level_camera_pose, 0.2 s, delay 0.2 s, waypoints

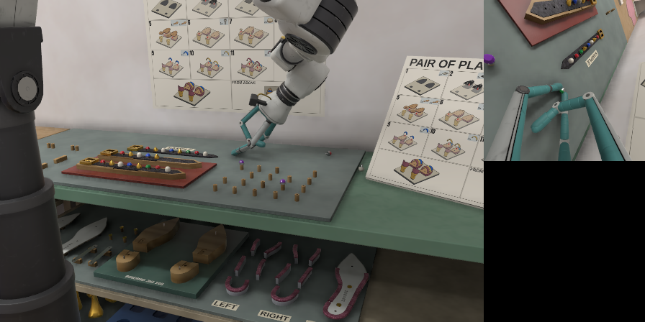R -28 336 1176, -63 71 31, 6 -35 93, 33, tips 0 -11 200, -38 -22 123, -11 7 200. Base. Camera 361, -1 30 95, 100 3 0
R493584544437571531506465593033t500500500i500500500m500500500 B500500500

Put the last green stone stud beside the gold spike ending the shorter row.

R484580539464586535475455586018t500503500m504495498 B500499500
